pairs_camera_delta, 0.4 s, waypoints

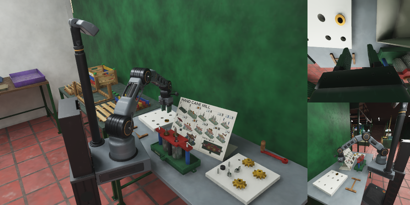R 91 52 1740, 7 92 39, 70 23 -67, 44. Base. Camera 918, -7 -91 -40

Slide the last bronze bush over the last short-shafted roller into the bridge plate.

position x=+10 y=+41 z=+109 rotation rx=+0.0 ry=-6.0 rz=-2.8 grip=+3
